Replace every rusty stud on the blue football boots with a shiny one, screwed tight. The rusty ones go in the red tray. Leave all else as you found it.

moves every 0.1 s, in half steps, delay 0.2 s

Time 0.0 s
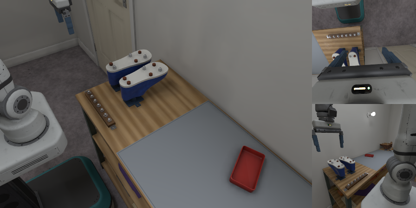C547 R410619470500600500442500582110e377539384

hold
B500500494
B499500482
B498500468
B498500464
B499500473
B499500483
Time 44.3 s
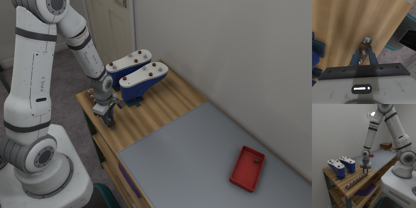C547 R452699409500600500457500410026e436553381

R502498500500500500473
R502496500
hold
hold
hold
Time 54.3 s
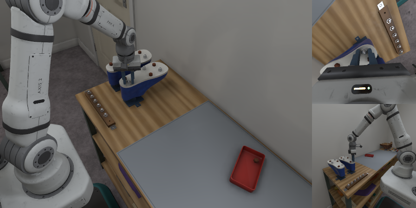C547 R474668438500600500402500481024e436550376

R500500500500426500476
R500500500500454500500
R500500500500482500500
R500500500500504500500
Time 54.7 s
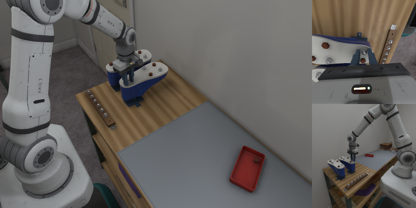C547 R474668439500600500435500424024e436550376

R500500500502526500500
R500500500502562500500
R500500500500592500500
R500500500500606500500
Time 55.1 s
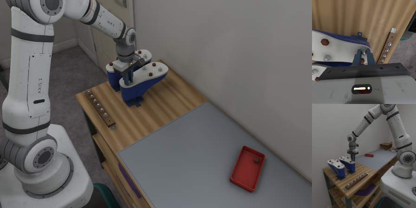C547 R474668438500600500438500421016e436550376

R500500500500608500500
R500500500500610500500
R500500500500610500500
R500500500500608500500
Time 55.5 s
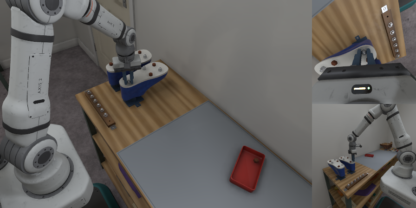C547 R474668438500600500403500478016e436550376

R500500500500608500500
R500500500500610500500
R500500500500610500500
R500500500500610500500
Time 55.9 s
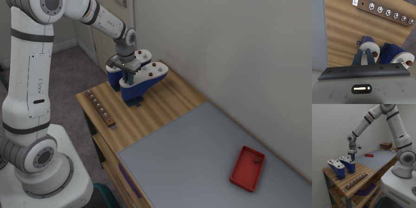C547 R474668438500600500417500556016e436550376

R500500500500610500500
R500500500500608500500
R500500500500608500500
R500500500500610500500
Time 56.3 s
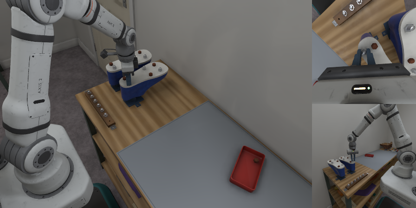C547 R474668438500600500494500600016e436550376

R500500500500610500500
R500500500500608500500
R500500500500608500500
R500500500500610500500
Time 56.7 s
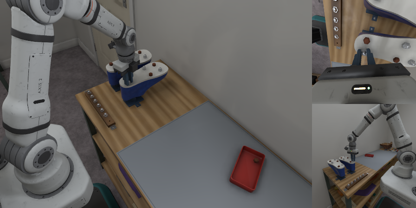C547 R474668438500600500561500579016e436550376

R500500500500602500500
R500500500500564500500
hold
R500500500500504500500
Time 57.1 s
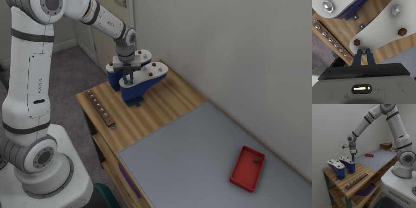C547 R474668438500600500599500510016e436550376

hold
hold
R500500500500498500510
R500500500500494500508
R500500500500488500500
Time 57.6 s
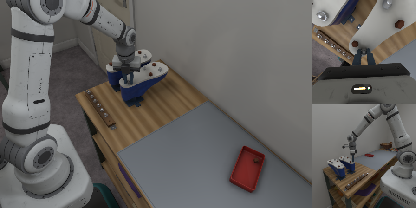C547 R474668438500600500600500491016e436550376

R500500500500480500500
R500498500500462500500
R500498500500440500500
R500500500500414500500
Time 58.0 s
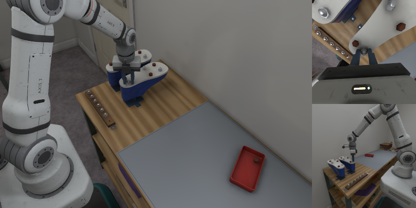C547 R474668438500600500600500500024e436550376

R498500500500398500500
R498500500500390500500
R500500500500388500500
R500500500500390500500
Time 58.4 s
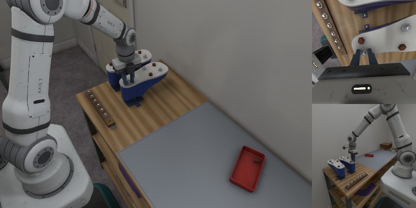C547 R474668438500600500583500556024e436550376

R500500500500390500500
R500498500500388500500
R500498500500388500500
R500500500500390500500
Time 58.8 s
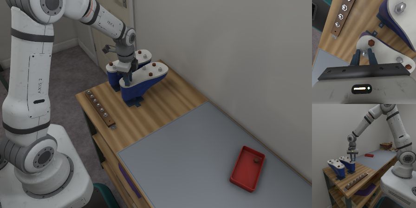C547 R474668438500600500514500599024e436550376

R500500500500390500500
R500500500500388500500
R500500500498392500500
R500500500498406500500
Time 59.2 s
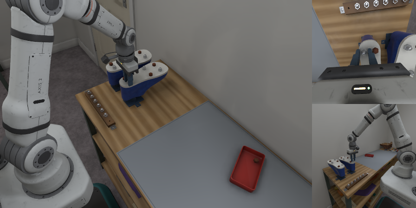C547 R474668438500600500445500583024e436550376

R500500500500426500476
R500500500500454500500
R500498500500480500500
R500498500500504500500
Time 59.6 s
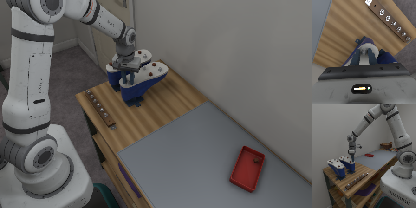C547 R474668439500600500402500518024e436550376

R500500500500526500500
R500500500500560500500
R500500500500592500500
R500500500500606500500
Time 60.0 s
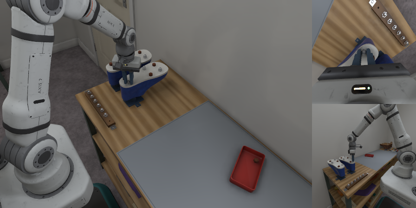C547 R474668438500600500401500515016e436551376

R498500500500608500500
R498500500500608500500
R498500500500608500500
R498500500500608498500
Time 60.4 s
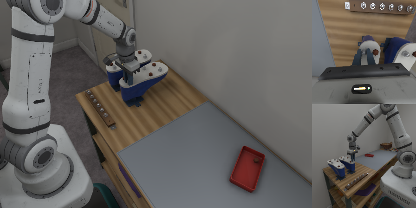C547 R474668438500600500439500579016e436551376

R498500500500608498500
R498500500502608500500
R498500500502608500500
R498500500500608500500
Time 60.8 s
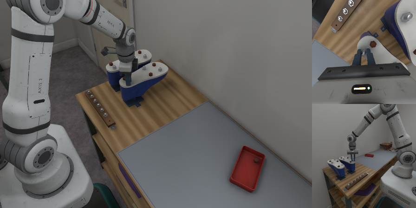C547 R474668438500600500516500599016e436550376

R498500502500608500500
R500500502500608500500
R500500502500604500500
R500500502500586498500
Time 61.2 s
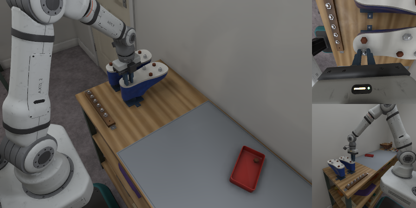C547 R474668438500600500582500557016e436550376

R500500502500564498500
R500500500500538500500
hold
hold
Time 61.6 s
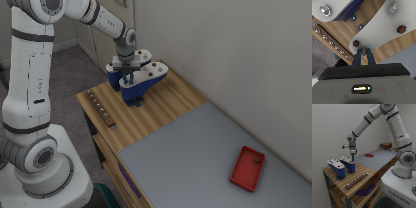C547 R474668439500600500600500498017e436551376

R498498498500502500510
R498498498500502500508
hold
R500500500
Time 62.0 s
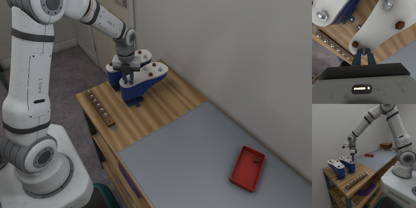C547 R474668439500600500600500493017e436551376

R502496502
R500478502500494500500
R498460502502486500500
R489464512500484500500
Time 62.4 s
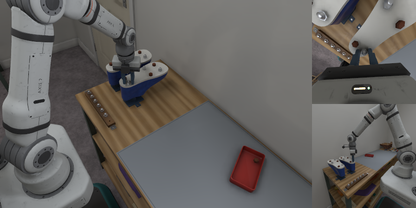C547 R474668439500600500600500492025e436550376

R481480525500486500500
R477496534500486500500
R478502530500486500500
R486504520
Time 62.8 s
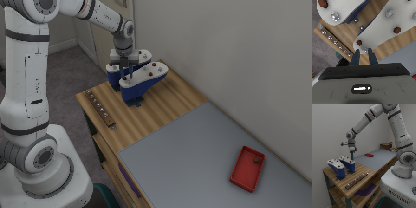C547 R472662441500600500600500502025e434549374

R495502507500496500500
hold
hold
R500512500
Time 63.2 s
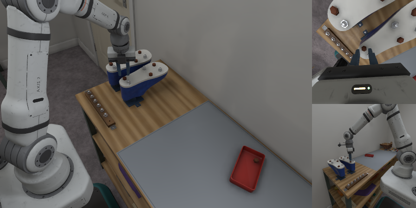C547 R469662446500600500600500509025e433550377

R500524500
R500526500
R500522500
R500516500
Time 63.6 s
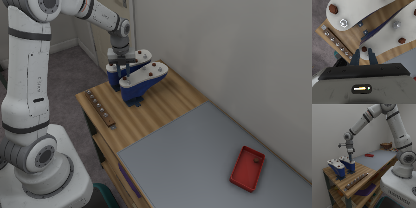C547 R468664446500600500600500509025e434551378

R500510500500500500475
hold
hold
hold
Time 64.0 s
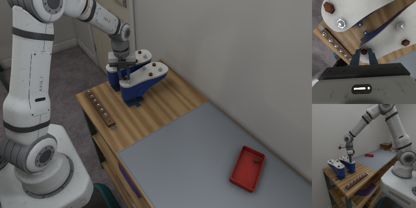C547 R469668446500600500600500509025e435552380

hold
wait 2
R500498500500456500500
R500498500500412500500
R500498500500396500500
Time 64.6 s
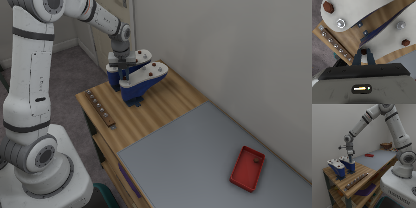C547 R469668446500600500600500509016e435552380

R500498500500394500500
R500498500500394500500
R500498500500394500500
R500498500500396500500
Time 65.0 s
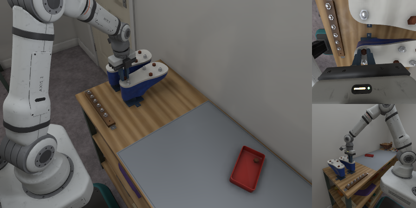C547 R469668446500600500569500572016e435552380

R500498500498396500500
R500498500498394500500
R500498500500394500500
R500498500500396500500
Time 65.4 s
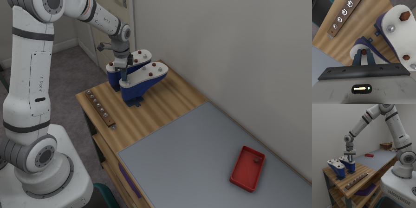C547 R469668446500600500508500600016e435552380

R500498500500396500500
R500498500500394500500
R500498500498394500500
R500498500498396500500
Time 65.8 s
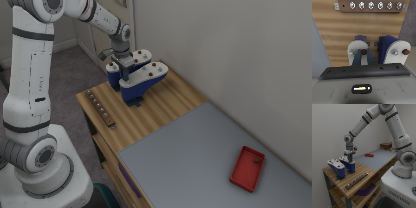C547 R469668446500600500428500569016e435552380

R500498500500396500500
R500498500500396500500
R500498500500394500500
R500498500500394500500
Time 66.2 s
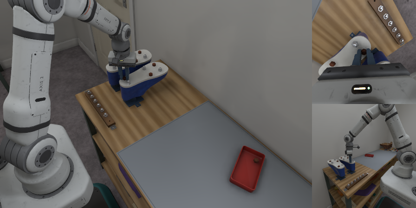C547 R469668446500600500400500498016e435552380

R500498500500396500500
R500498500500396500500
R500498500500394500500
R498496500500394500500
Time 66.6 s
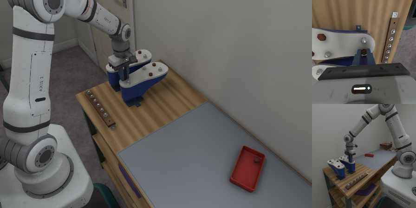C547 R469668446500600500424500435016e435552380

R498496500500396500500
R498496500500396500500
R498496500500394500500
R498496500500394500500
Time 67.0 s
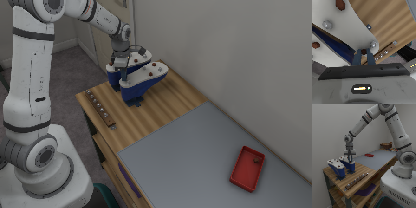C547 R469668446500600500502500400016e435552380

R498496500500402500500
R498496500500440500500
R498496500500478500500
hold
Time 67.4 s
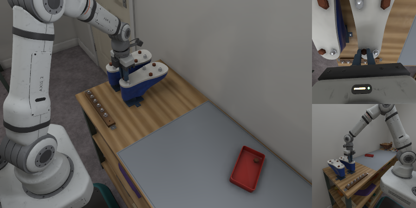C547 R469668446500600500571500430016e435552380

hold
R498496500500504500510
R498496500500506500508
R498496500500512500500
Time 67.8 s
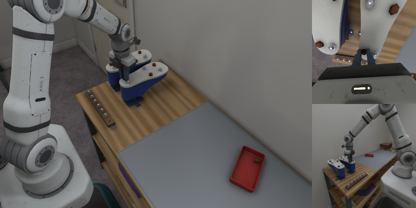C547 R469668446500600500578500437016e435552380

R500498500500520500500
R502500500500540500500
R500502500500562500500
R498500498500584500500
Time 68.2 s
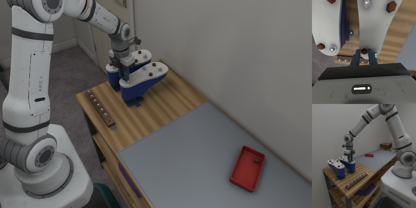C547 R468668446500600500572500431024e434552380

R500500498500598500500
R500500500500604500500
R500500500500604500500
R500500500500604500500
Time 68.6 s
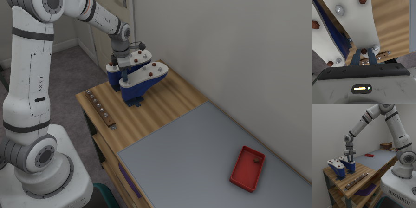C547 R468668446500600500531500405024e435552380

R500500500500606500500
R500500500500606500500
R500500500500604500500
R500500500500604500500
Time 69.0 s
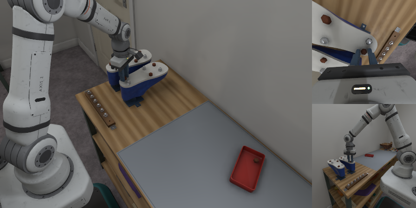C547 R469668446500600500446500416024e435552380

R500500500500606500500
R500500500500606500500
R500500500500604500500
R500500500500604500500
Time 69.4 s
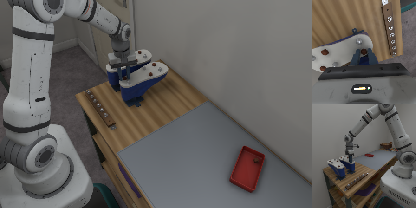C547 R469668446500600500405500469024e435552380

R500500500500606500500
R498498500500606500500
R498498500500604500500
R500500500500604500500
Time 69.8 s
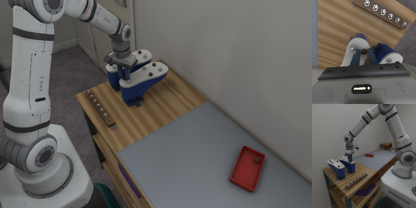C547 R469668446500600500416500554024e435552380

R500500500500604500500
R500500500500592500500
R500498500500572500476
R500500500500546500500
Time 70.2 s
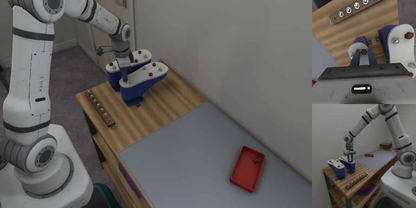C547 R469668446500600500478500598024e435552380

R500500500500520500500
R500500500500494500500
R500500500500474500500
R500500500500440500500
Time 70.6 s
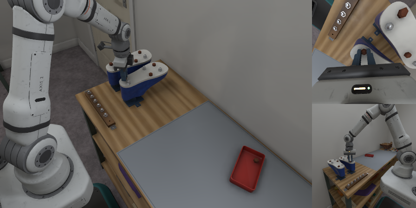C547 R469668446500600500515500599016e435552380

R500500500500408500500
R500500500500392500500
R500500500500390500500
R500500500500392500500
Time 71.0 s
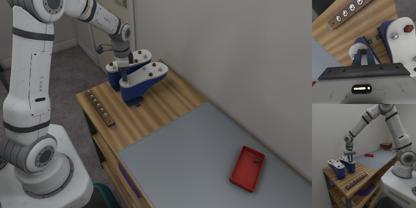C547 R469668446500600500483500599016e435552380

R500498500500392500500
R500498500500390500500
R500498500500390500500
R500498500500392500500
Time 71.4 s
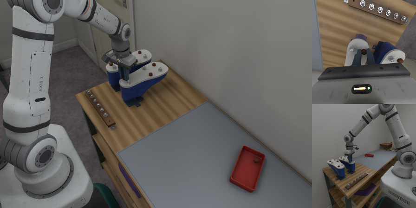C547 R469668446500600500412500547016e435552380

R500498500500392500500
R500498500500390500500
R500498500500390500500
R498498500500390500500
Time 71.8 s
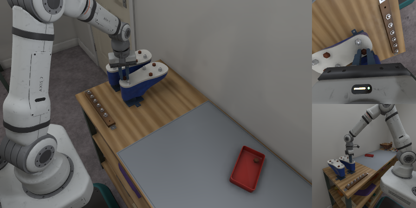C547 R469668446500600500405500468016e435552380

R498498500500392500500
R498498500500392500500
R498498500500390500500
R498498500500390500500
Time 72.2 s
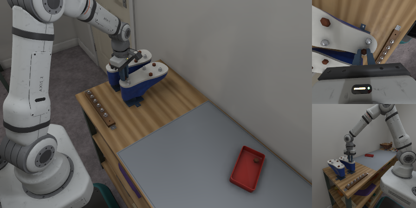C547 R469668446500600500450500413016e435552379

R498498500500390500500
R498498500500392500500
R498498500500398500500
R498498500500436500500
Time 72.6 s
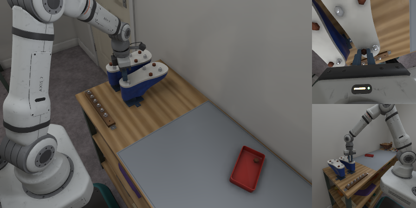C547 R469668446500600500529500404016e435552379

R498498500500476500500
hold
hold
R498498500500504500510
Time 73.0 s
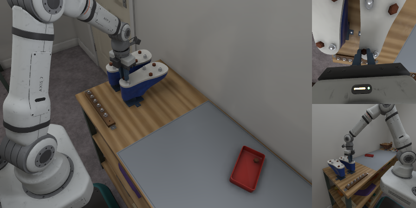C547 R469668446500600500577500436016e435552379

R498498500500506500508
R498498500500512500500
R500498500500520500500
R502500500500540500500
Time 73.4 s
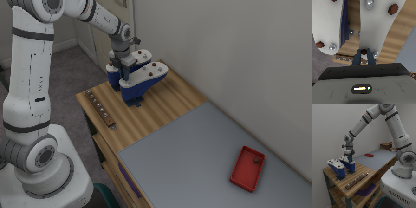C547 R469668446500600500577500436017e434552379

R500502500500562500500
R500500498500586500500
R500500498500602500500
R500500500500610500500
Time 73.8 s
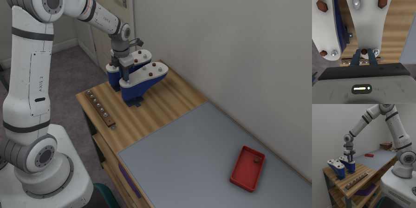C547 R469668446500600500561500421024e434552380

R500500500500612500500
R500500500500612500500
R500500500500610500500
R500500500500610500500
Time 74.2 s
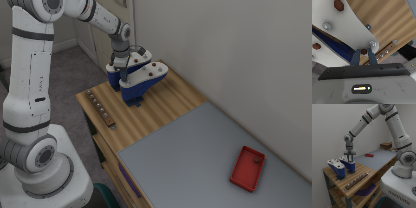C547 R469668446500600500479500402024e435552380

R500500500500612500500
R500500500500612500500
R500500500500612500500
R500500500500610500500
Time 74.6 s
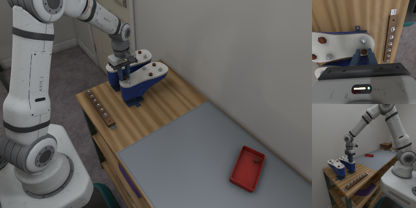C547 R469668446500600500419500441024e435552380

R500498500500608500500
R500498500500594500500
R500500500500574498476
R498500500500546498500
